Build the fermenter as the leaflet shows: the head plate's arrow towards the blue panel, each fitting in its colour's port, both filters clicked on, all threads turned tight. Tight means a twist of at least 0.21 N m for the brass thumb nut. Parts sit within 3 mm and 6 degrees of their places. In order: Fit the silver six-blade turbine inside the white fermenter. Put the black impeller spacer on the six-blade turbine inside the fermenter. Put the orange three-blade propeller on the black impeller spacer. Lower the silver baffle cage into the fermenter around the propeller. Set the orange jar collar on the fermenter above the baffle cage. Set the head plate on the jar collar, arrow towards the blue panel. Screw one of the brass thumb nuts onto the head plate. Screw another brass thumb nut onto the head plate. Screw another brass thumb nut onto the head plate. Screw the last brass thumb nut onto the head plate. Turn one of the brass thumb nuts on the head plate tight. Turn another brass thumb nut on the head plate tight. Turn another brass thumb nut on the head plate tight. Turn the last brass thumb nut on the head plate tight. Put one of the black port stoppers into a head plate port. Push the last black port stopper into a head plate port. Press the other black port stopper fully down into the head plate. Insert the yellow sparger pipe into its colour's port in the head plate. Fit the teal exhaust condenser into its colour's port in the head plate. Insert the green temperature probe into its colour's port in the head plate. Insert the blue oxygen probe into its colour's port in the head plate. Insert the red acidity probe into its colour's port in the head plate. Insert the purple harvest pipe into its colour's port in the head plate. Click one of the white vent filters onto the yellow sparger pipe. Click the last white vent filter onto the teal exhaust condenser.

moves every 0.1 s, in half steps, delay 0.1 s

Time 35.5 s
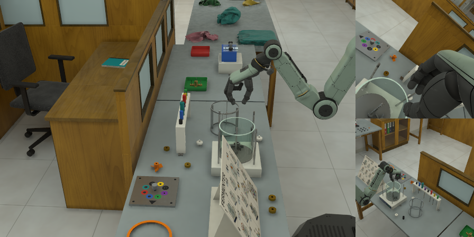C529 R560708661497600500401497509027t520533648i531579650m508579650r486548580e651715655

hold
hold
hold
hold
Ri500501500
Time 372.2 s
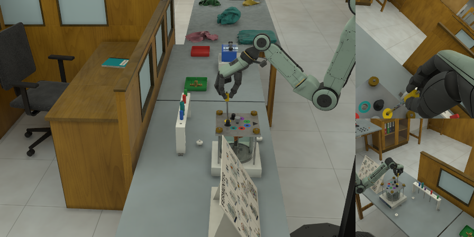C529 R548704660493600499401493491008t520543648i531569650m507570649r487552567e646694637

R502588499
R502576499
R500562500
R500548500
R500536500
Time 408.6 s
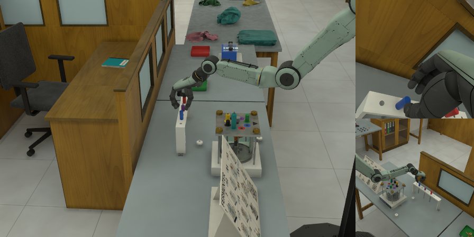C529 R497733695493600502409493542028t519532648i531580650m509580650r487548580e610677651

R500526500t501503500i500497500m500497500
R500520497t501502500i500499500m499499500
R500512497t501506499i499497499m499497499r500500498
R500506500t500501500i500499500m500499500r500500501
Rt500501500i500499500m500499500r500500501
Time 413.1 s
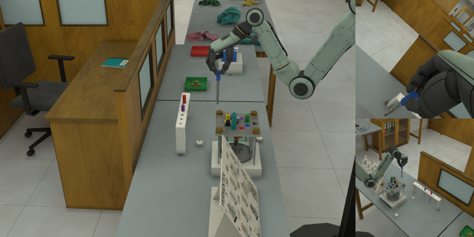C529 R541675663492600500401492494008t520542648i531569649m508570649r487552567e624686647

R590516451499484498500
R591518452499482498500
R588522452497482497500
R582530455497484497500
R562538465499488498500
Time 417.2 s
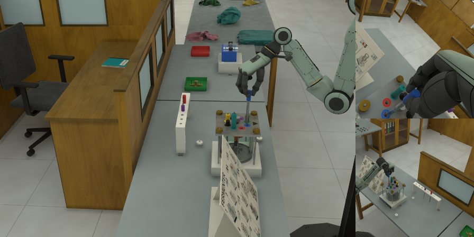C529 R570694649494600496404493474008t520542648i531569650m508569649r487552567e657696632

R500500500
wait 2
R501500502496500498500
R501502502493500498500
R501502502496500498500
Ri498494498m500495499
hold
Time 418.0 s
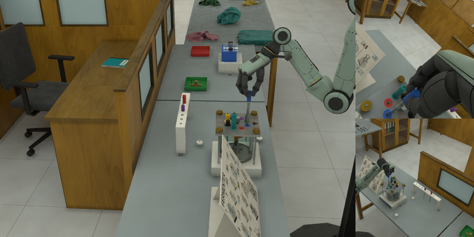C529 R570695649495600493404493475008t520542648i531569650m508569649r487552567e657696632

hold
R500506497
R500512497
R502516499
R502514499
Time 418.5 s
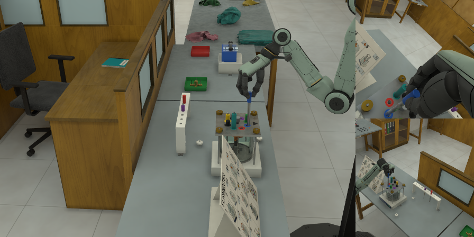C529 R570696649495600493404494475008t520542648i530569650m508569650r487552567e658696632

R505518496
R506518495
R505514496
hold
hold
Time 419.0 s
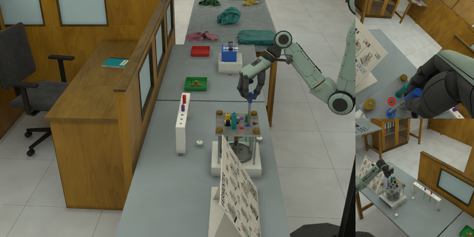C529 R571698648495600494404493475008t520542648i530569650m508569649r487552567e660696630

R500508500499500498500
hold
hold
R498500501
R495490504
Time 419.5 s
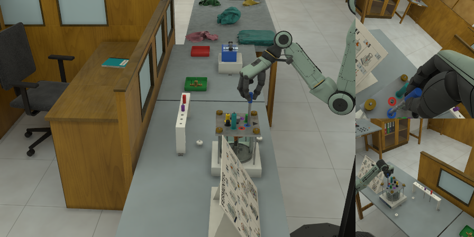C529 R571698648495600493404493475008t520542648i530569650m508569650r487552567e660696630

R494484505
R495482504
R497492503
R498506501
hold
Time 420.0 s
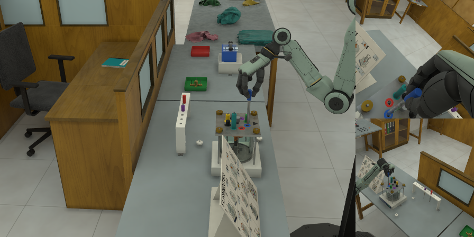C529 R570695649495600493404494475008t520542648i530569650m508570650r487552567e657696632

hold
R498500501
hold
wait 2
R497496503
R495494504
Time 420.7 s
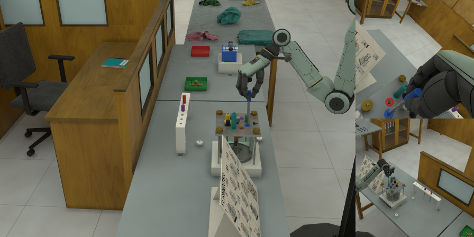C529 R570696649495600493404494475008t520542648i530569650m508570650r487552567e658696632

R495498504
R498502501
R500504500
R502506499
hold
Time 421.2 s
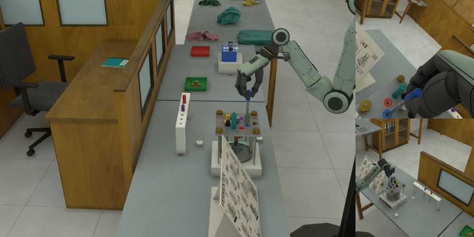C529 R569696650495600493404494475008t520542648i530569650m508570650r487552567e657696633

hold
hold
R501500502
R504502502
R503502500
R500504500
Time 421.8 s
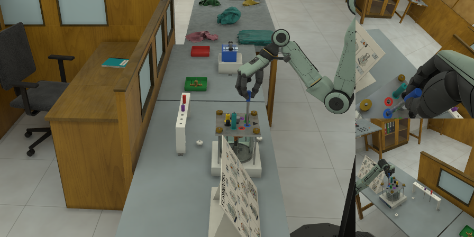C529 R569697650495600493404494475008t520542648i530569650m508570650r487552567e658696632

R500506500
R500506500
R500504500
hold
R502502496
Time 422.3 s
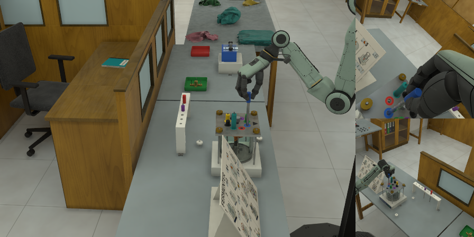C529 R569698650495600493404494474008t520542648i530569650m508570650r487552567e658696632

R505504493
hold
hold
hold
R502512496
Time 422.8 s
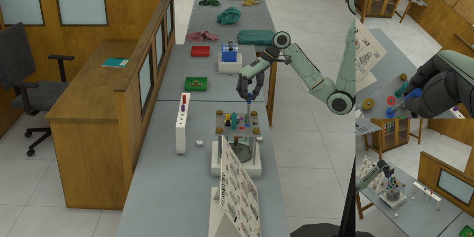C529 R570699649495600493404493475008t520542648i530569650m508570650r487552567e660696631

R505526493
R505546493
R502564496
R502576499
R501576502
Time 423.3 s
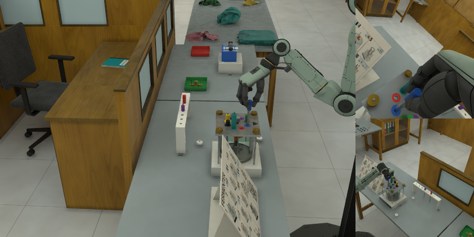C529 R571709648495600493404494474008t520542648i530569650m508569650r487552567e666696627

R501564502
R502548499
R502536499t501511497m500494497
R500526500
R501518502
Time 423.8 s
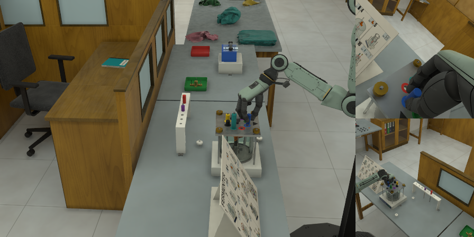C529 R570724648495600493404493474008t519542648i530569650m508570650r487552567e672696624

R500512503t501508498i500496499m500495498
Rt500503499i500499499m500498499
Rt500499500i500501500m500501500
hold
Rt500499500i499501500m500501500
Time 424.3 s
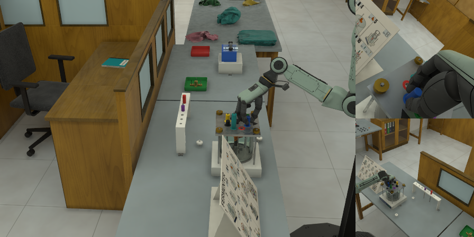C529 R570727649495600493404493475010t519542648i531570650m508571650r487552567e672696623

Rt500499500m500501500
Rt500496500i500503500m500503500
Rt500496500i500504500m500504500
Ri500504500m500504500
Ri500502500m500502500
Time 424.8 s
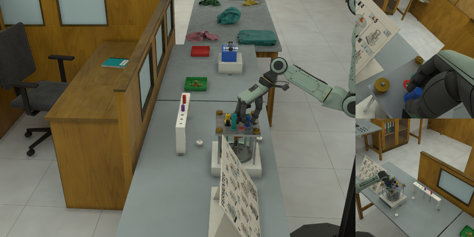C529 R570727648495600493404494475017t519538649i530573650m508575650r487552567e672696623

R500498500i500501500m500499500r500499503
R500490500m500499500r500498506
R500480500t501500500r500499506
R500470500r500499506
R500468500r500498505
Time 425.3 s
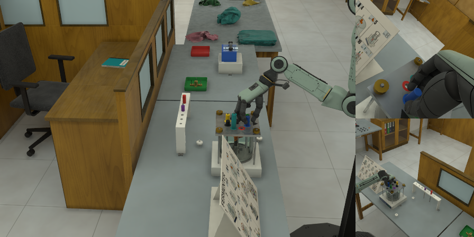C529 R570725648495600493404494475020t519537649i530575650m508576650r487550572e672696624

R499480498
Rr500499502
R500500500r500500502
hold
R498496501t500498500i501502500m500502500r500500502
R497476505500502500500t500495500i501505500m500504500
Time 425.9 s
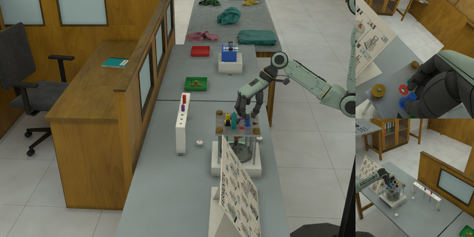C529 R570721648495600493404494475020t519537649i530575650m508576650r487549578e670696624

R489456515500506500500m500504500
R472452538500512500500t500497500i500503500
R452456561502518499500
R443462574502520499500
R440466577501522502500
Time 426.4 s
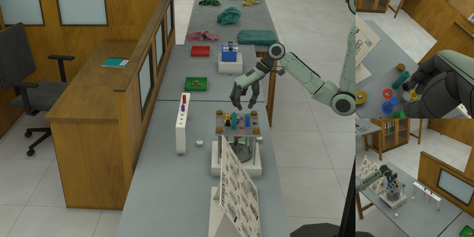C529 R564711656495600494402494483029t519532649i531580650m508580650r487549579e661696630

R441470575501522502500
R444472576503522500500
R442472577503522500500
R440474577504520502500
R440474577504520502500
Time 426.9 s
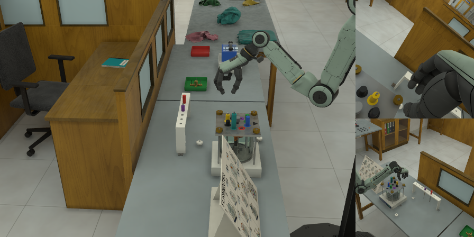C529 R548702677494600496400494503029t519532649i531580650m508580650r487549579e642692643

R440474577503522500500
R441474578503522500500
R442476577503522500500
R441476575504522502500
R440474577504522502500
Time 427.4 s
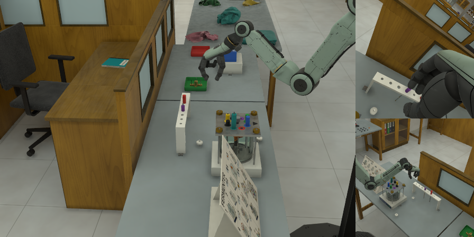C529 R531695699494600498403495523029t519532649i531580650m508580650r487549579e626684655

R440474577503522500500
R441476578503522500500
R441476578504520502500
R441474575504520502500
R443476574504522502500
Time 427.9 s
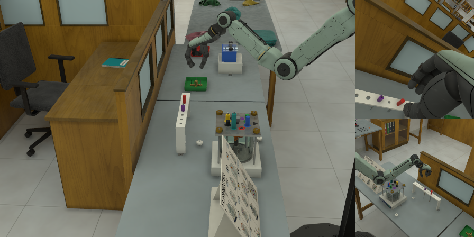C529 R515688720494600501409495542029t519532649i531580650m508580650r487549579e610671667

R446478569504520502500
R455482555503516500500
R468486539501512502500
R485494519
hold
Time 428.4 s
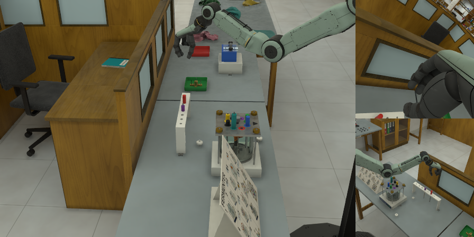C529 R502683737495600503418494556029t519532649i531580650m508580650r487549579e598655675

hold
hold
hold
hold
R498502501
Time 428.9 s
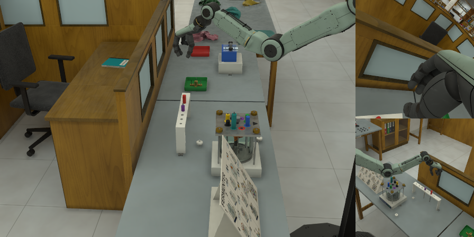C529 R501683738494600503418493557029t519532649i531580650m508580650r487549579e598655675

hold
hold
hold
R499502498
R499512498e499512498
R500524500e499526498
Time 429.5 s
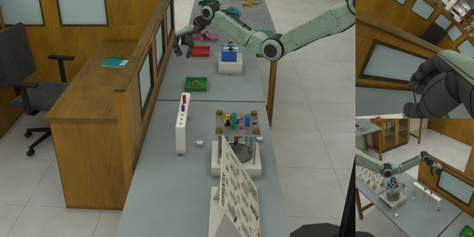C529 R501683738494600503418493557029t519532649i531580650m508580650r487549579e598655675

R500536500e500538500
R500544500e500542500
R500550500e502544499
R500548500e502544499
R500542500e502544499
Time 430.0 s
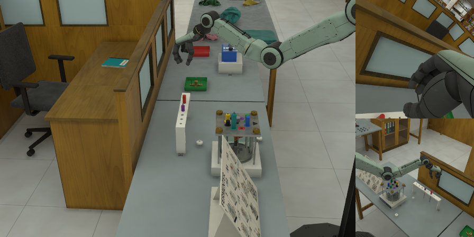C529 R501694738494600503418493557029t519532649i531580650m508580650r487549579e598665675

R500542500e499544498
R500542500e499544498
R500544500e500544497
R500542500e502542499
R500540500e499542498
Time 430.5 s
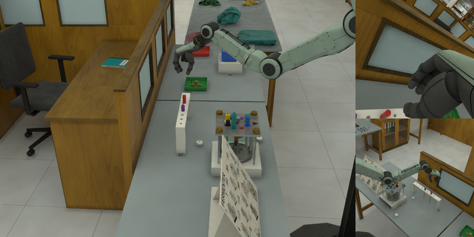C529 R501706738494600503418493557029t519532649i531580650m508580650r487549579e598677675

R502540499e499542498
R502540499e499542498
R500540500e499542498
R500540500e499542498
R500534500e497540500
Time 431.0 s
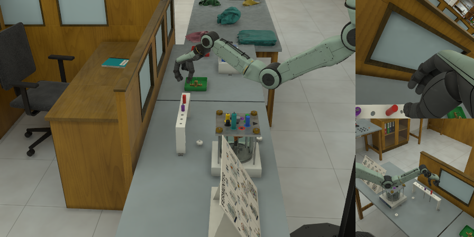C529 R501717738494600503418493557029t519532649i531580650m508580650r487549579e599689675

R500524500e497532500
R500510500e497516500
R500502500
hold
hold
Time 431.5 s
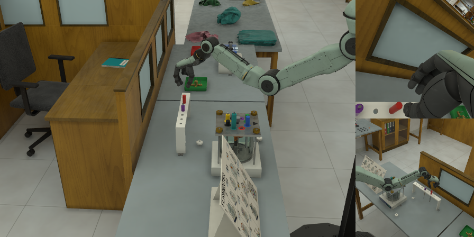C529 R501723738494600503418493557029t519532649i531580650m508580650r487549579e598695675

hold
R502526499502502499500
R502550499
R500556497
R500546500
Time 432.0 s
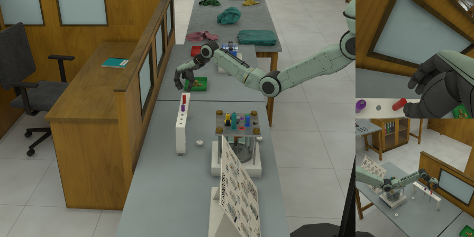C529 R501729738495600504418493557029t519532649i531580650m508580650r487549579e599697674

R502538499
R502530499t500502500i500498500m500498500
R500522500i500499500m500499500
R500516500t501506499i500498499m500497499r500500499
R500510500t500502500i500498500m500498500r500500501
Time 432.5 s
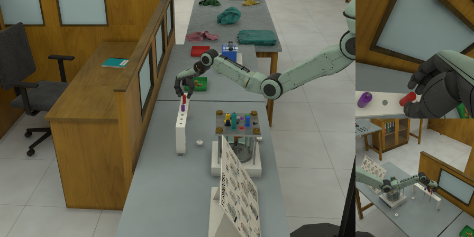C529 R501738738495600504418493557026t519534649i531579650m508579650r487549579e600699673

Rt500503500m500498500r500500499
Rt500506499i499497500m500497499r500500497
Rt500501500i500499500m500498500r500499500
Rt500503500i500496500m500496500r500500501
Ri500496500
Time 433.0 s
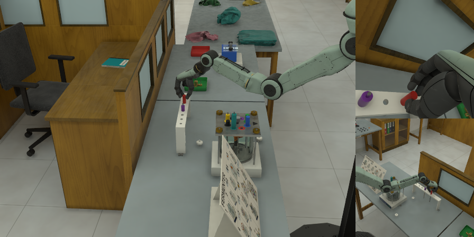C529 R501739738495600504418493557017t520539648i530576650m508575649r487548578e601699673

Ri500496500m500496500
Rt500503500i500495500m500496500
Ri500496500m500496500
Rt500499500i500495500m500499500
Rt500502499i500499499m500499499
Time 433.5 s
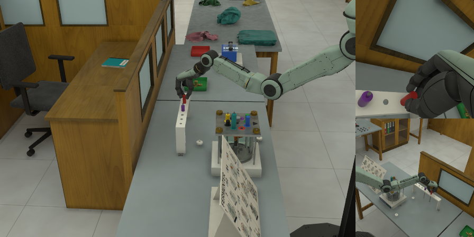C529 R501739738495600504418493557011t520540649i531570650m508570650r487549579e601699673

Rt500508498i499498499m500497499r500500498
Rt501512496i499497498m500496498r500500496
Rt501509498i499497499m500497499
Ri499496499m500496499r500500496
Rm500496498r500500497
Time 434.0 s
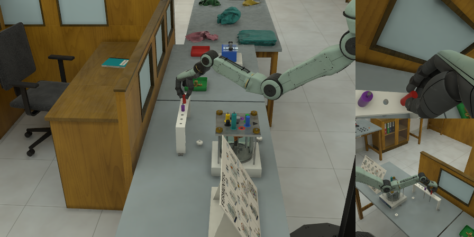C529 R501739738495600504418493557009t520542648i531570650m508570650r487549576e601699673

Rr500500497
Rr500501497
Rt501508498r500501497
Rr500501497
hold
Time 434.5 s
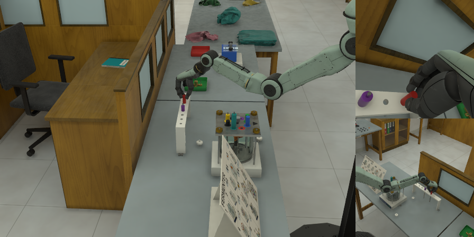C529 R501739738495600504418493557009t520542648i530570650m508570649r487550571e601699673

R502498499r500501497
hold
Rt500509497i499495498r500501498
hold
Rr500501500
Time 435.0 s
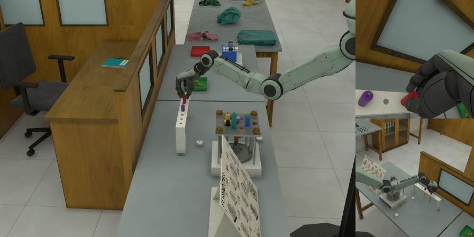C529 R501739738495600504418493557009t520542648i530570650m508570649r487551567e601700673

R500482500m499496498
R500452500t501510497
R500422500
R500402500t501511497i499494498m500495498
R500392500
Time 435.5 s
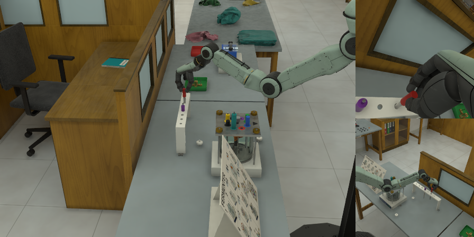C529 R501727738495600504418493557009t520542648i530570650m507570649r487552568e600698674

R499390498500500500500
R496400490500508500500
R492414475500524500500
R488428462500534500500
R483434454500536500500
